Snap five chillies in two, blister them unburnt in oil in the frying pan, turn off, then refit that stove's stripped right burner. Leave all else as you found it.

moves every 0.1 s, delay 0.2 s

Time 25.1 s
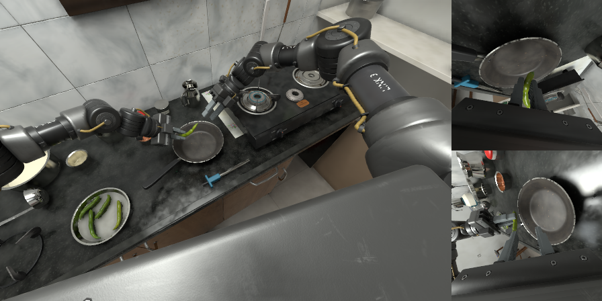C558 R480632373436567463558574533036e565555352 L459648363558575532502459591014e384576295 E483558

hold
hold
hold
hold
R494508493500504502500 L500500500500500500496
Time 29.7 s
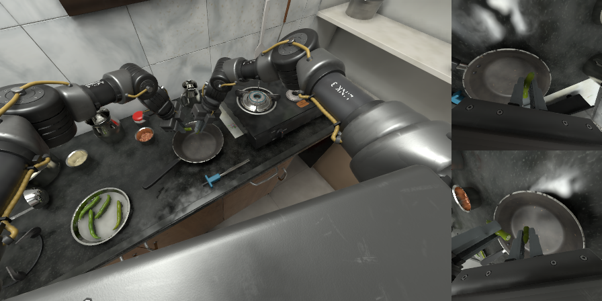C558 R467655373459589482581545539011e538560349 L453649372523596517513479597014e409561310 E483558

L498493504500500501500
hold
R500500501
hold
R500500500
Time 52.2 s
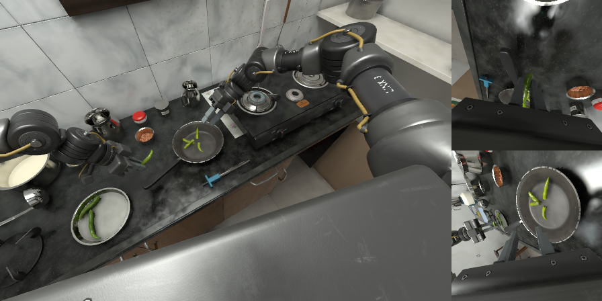C558 R480635367436567463558574534036e568557352 L428643327538590522443504582013e358562274 E483558

L545499540515514494500
L545501540514513494500
L544505539512511495500
L540513536508507497500e535517527
L537518533505504498500e538515527
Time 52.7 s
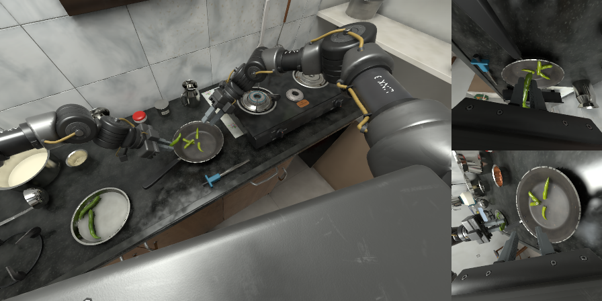C558 R480634367436567463558574534036e568556352 L450642348555578532465487593013e371570286 E483558

L529518526
L521515519
L511509510
hold
hold
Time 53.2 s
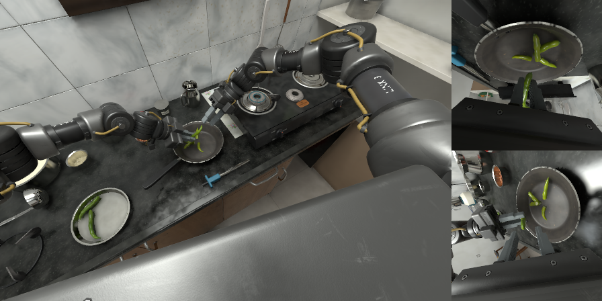C558 R480635367436567463558574534036e568557351 L466650361558574533470482594013e385576296 E483558

hold
hold
R494505498499499499497 L500500500500500500497
R488510495498498497500 L500500500500500500505
R484514492
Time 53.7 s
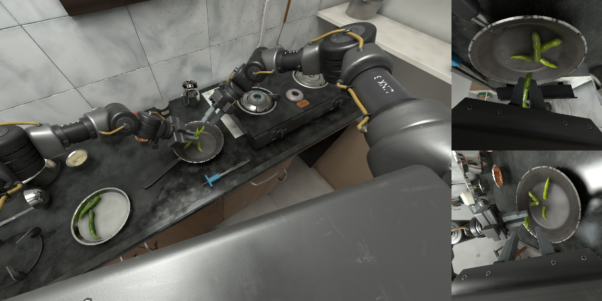C558 R480635367436567463558574534036e567557352 L466650362558574533469482594013e386576296 E483558

R484515491499500499496
R487514491500500500500
R491511493500500500496
R495506497
R497502499
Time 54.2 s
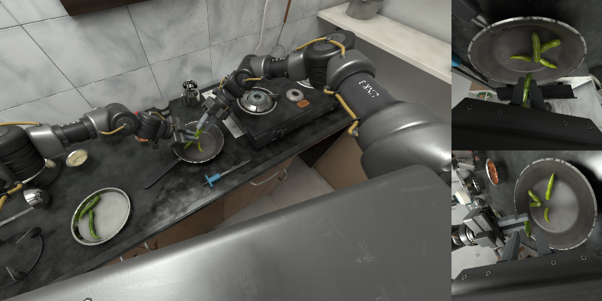C558 R473642363438568460559573533026e559562351 L466650362558574533469482594012e386576296 E483558

hold
R500500499500500500496
hold
R501500500500500500496
hold
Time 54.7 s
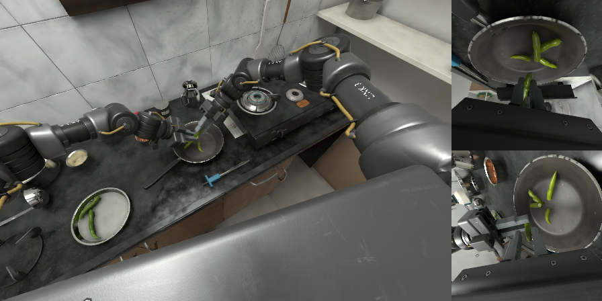C558 R471643363438568460559573533022e559562351 L466650362558574533469482594012e386576296 E483558

R500500500500500500496
hold
R500499500500500500496
hold
R500500500501500500497
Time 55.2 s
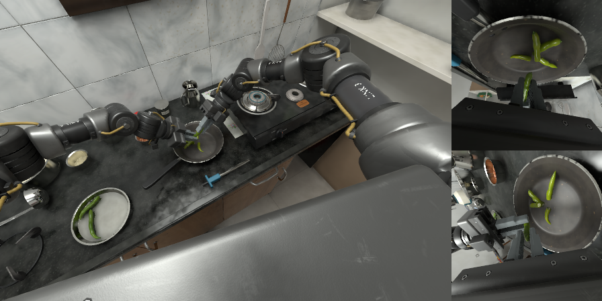C558 R472643363438568460559573533012e559562351 L466650362558574533469482594012e386576296 E483558

R500502500502500498500 L499501500498500503500
R500503501503500495497 L498502500497500506500
R500504501504500493500 L497502500496500508500
R501506501505500492500 L497502499495500508500
R501507501505500492500 L497502499494501508500
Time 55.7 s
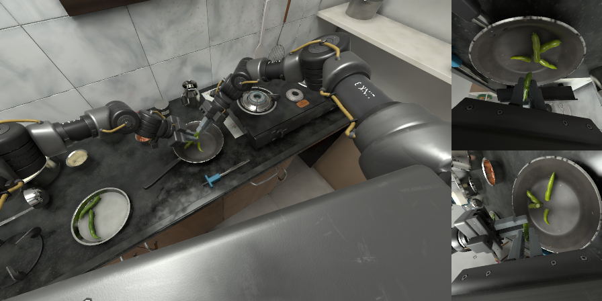C558 R471643363441571462562570535011e557560352 L466651362555578531470483594012e388574298 E483558

R502508502505500492500 L497500499495500508500
R502508502504500492500 L497499499496500507500
R503508503504500492500 L497498499496500506500
R502508502504501493500 L497497499496500505500
R502508502504501494500 L497497499497500505500
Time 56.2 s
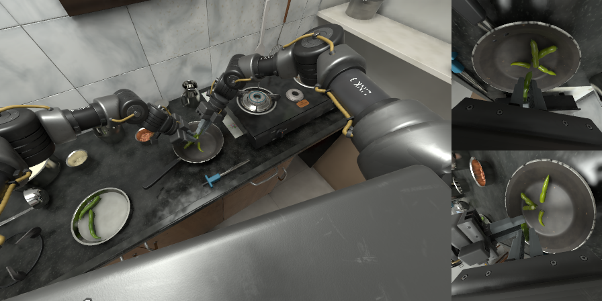C558 R471646363450580466569560540011e551557352 L464652362543587524473487595013e395569303 E483558

R502507502504501495500 L498497500497500504500
R501506501503500495500 L499497500498500503500
R500506500503500495500 L499498501498500503500
R500506499503500495500 L499498501498500504500
R500507499503500495500 L499498501497500504500
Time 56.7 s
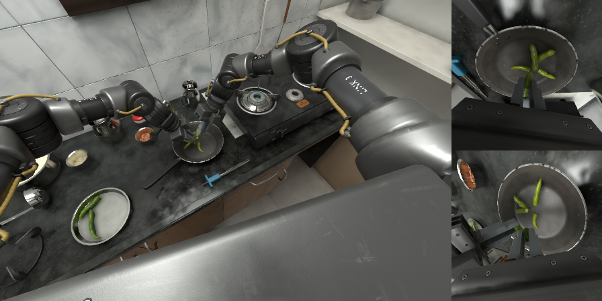C558 R472648364457586471574552543010e547555351 L463652361536591519474490596012e399566306 E483558

R500508499502500495500 L499497501497500505500
R499510500502499495500 L498496502498500505500
R499510500502499495500 L498495502498500504500
R499511499502500496500 L498494502498499503500
R498511499502500496500 L499493502498499503500
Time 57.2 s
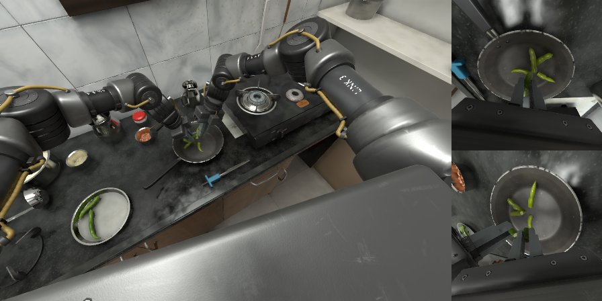C558 R472651366465590476578543546011e542555351 L462651361527595514476493597012e406562309 E483558

R499511499 L500491504
R499509499 L501491504500500501500
R498506498500500500500 L501494503
hold
hold
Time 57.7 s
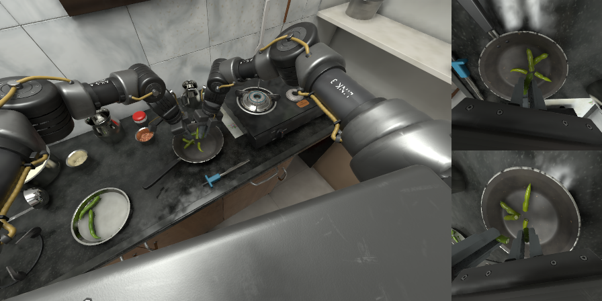C558 R472656366469592478580538547010e539557350 L461648363523597512476494597012e409559310 E483558

hold
hold
R500504500 L498511496
R498508499 L495522493
R497511497 L493531490
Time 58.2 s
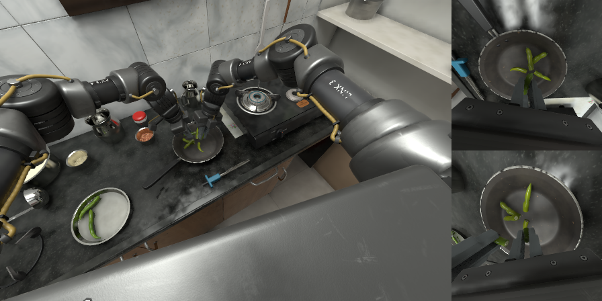C558 R472657366469592478580538547010e538558350 L461649363523597511476494597012e408560310 E483558

R497511497 L493531491e495517495
R498509499 L493530490e497516496
R500506501501500500513 L493524491500500501511
L496513495
L500504498
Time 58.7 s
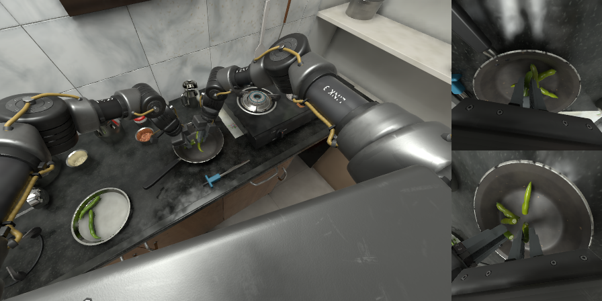C558 R471662365469592478580538547012e536561349 L458663358523596512476494597012e406569308 E483558

hold
hold
hold
R500498500 L500497500
R503489502 L498484499500501500500
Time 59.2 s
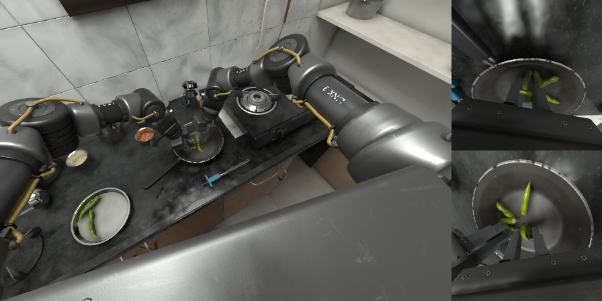C558 R471662365469592478580538547023e536562349 L458664358523597512476494597023e406569307 E483558

R506478504 L496469496500502500500
R508470505 L492458492500504501500
R509469505 L487457487500506502500
R512471507 L479465481501510503500e473469492
R516476510e514478503 L472477475501515504500
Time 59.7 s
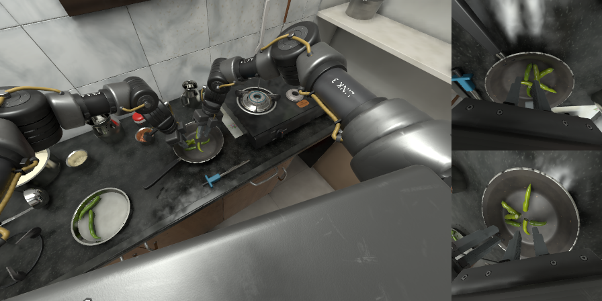C558 R473652367468592479580538547023e541554351 L455650355523597511481493598023e399559307 E483558

R521482512 L465489468501520505500
R525485514 L460495463501523505500
R524488512 L457500460502525506500
R520490510 L456500460502525506500
R511494506 L457500460502525506500e466488474
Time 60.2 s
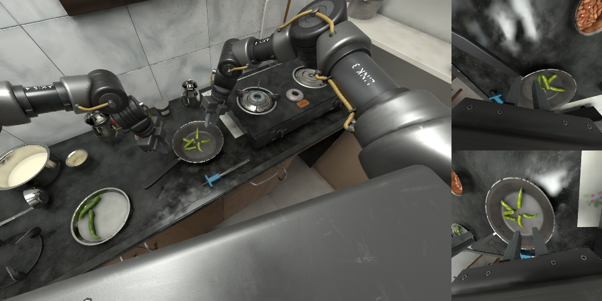C558 R484642373468592478580538547023e550545352 L437643339517598507516490598023e381549298 E483558

L456500460501525506500e467486473
R500501499 L457501461500524505500e470490472
L456500461500524505500e471491470
L457501460500524505500e472494468
R500499500 L458499461500525505500e474493467
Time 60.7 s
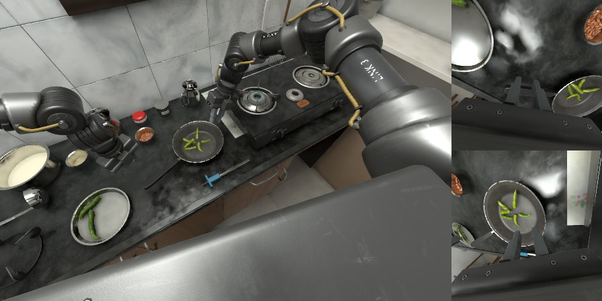C558 R487640374469592478580538547023e552544352 L415643318510599504557491582023e365544284 E483558

L458501460499525505500e474493465
L458501461499524505500e476498463
L459506463499521504500e475508459
L459513464499518504500e476514457
L463521467499513503500
